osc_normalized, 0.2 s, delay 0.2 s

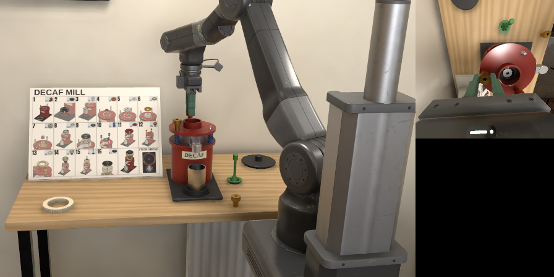R 642 190 216, 0 0 -100, -100 -5 0, 26. Base. Camera -926 435 652, 93 -18 -32, -18 -98 3

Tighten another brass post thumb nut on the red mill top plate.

[0.000, 0.000, 0.000, -0.005, 0.008, -0.080, 0.71, 0.000, 0.000, 0.000]
